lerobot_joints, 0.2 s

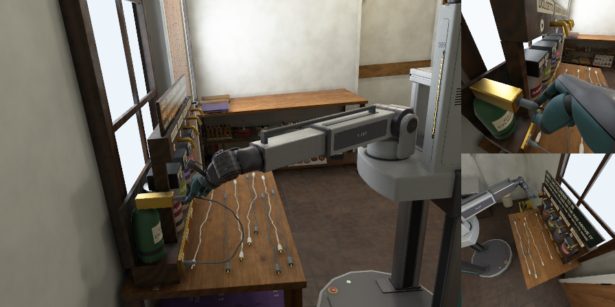R joints -30 91 216 -50 -80 133, 797 244 290, 62 4 -78, 7 -100 0, 0, tips 15 40 120, 16 61 122, 6 36 82, -8 29 71, -17 31 61. Torso joints 686. Base. Camera 620 1231 798, 2 -94 -34, -100 1 -8
{"j1.pos": -29.7, "j2.pos": 91.0, "j3.pos": 215.5, "j4.pos": -50.2, "j5.pos": -79.8, "j6.pos": 133.1, "grip.pos": 0, "thumb_x.pos": 14.5, "thumb_y.pos": 39.7, "thumb_z.pos": 120.0, "index_x.pos": 16.1, "index_y.pos": 61.1, "index_z.pos": 121.7, "middle_x.pos": 6.1, "middle_y.pos": 36.3, "middle_z.pos": 81.9, "ring_x.pos": -8.4, "ring_y.pos": 29.4, "ring_z.pos": 70.7, "little_x.pos": -17.0, "little_y.pos": 30.8, "little_z.pos": 61.5, "t1.pos": 686.0, "forward.pos": 0.0, "left.pos": 0.0, "turn_left.pos": 0.0}

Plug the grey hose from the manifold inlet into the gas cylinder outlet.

{"j1.pos": -29.5, "j2.pos": 91.1, "j3.pos": 214.5, "j4.pos": -49.7, "j5.pos": -79.9, "j6.pos": 132.8, "grip.pos": 21, "thumb_x.pos": 15.0, "thumb_y.pos": 20.3, "thumb_z.pos": 122.1, "index_x.pos": 15.1, "index_y.pos": 74.2, "index_z.pos": 122.7, "middle_x.pos": 6.0, "middle_y.pos": 36.0, "middle_z.pos": 86.9, "ring_x.pos": -8.8, "ring_y.pos": 30.6, "ring_z.pos": 76.8, "little_x.pos": -17.7, "little_y.pos": 31.9, "little_z.pos": 69.5, "t1.pos": 685.9, "forward.pos": -0.2, "left.pos": -0.1, "turn_left.pos": 0.0}
